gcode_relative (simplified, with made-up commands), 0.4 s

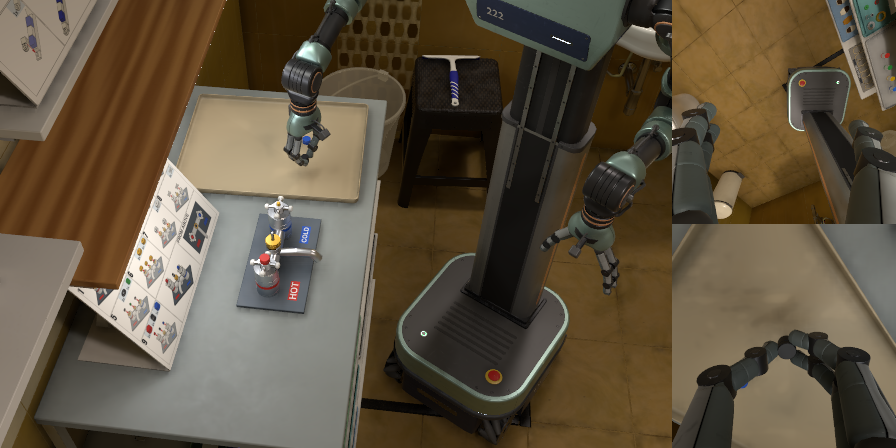R 277 -429 905, 1 0 -100, 99 -14 1, 9, tips 0 -13 145, 12 13 146, -12 13 147. L 242 248 971, -1 -2 -100, -7 -100 2, 126, tips 0 75 145, 12 -74 147, -12 -74 147. Base. Camera 1306 462 2244, -51 -40 -76, -61 79 -1

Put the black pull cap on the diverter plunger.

T1 G91 G1 X73.7 Y34.8 Z42.7 A-0.2 B0.1 C-2.1 S0.0
T1 M100 (index) 0.0 -2.0 -0.2
T1 M100 (middle) 0.0 -1.7 -0.3
T2 G91 G1 X0.5 Y0.2 Z-0.2
